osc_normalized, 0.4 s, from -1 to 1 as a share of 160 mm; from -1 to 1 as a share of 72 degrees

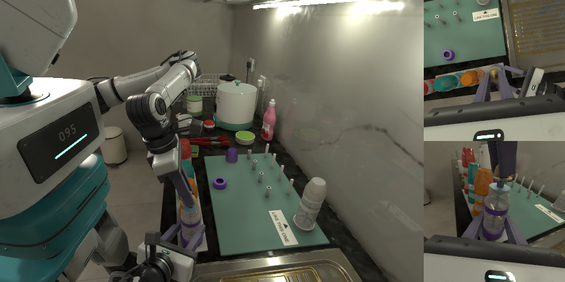R 403 36 57, 21 91 -36, 98 -22 0, 54. L 399 35 179, 29 7 -96, 24 -97 0, 21. Base. Camera 498 -359 589, -9 86 -51, 99 12 3

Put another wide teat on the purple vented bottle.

[0.000, 0.000, 0.000, 0.000, 0.000, 0.000, 0.31, 0.000, 0.000, -0.087, 0.003, -0.005, 0.000, 0.41, 0.000, 0.000, 0.000]
